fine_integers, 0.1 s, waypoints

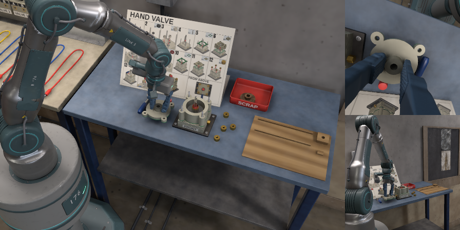R 326 353 52, -9 0 -100, -100 1 9, 31. Base. Camera 730 -508 1055, -24 62 -75, 94 35 -1
32565,35250,5239,21670,-21844,-1014,3144,0,0,0

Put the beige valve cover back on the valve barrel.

33669,35332,10765,21671,-21849,-999,2022,-4,-47,-1
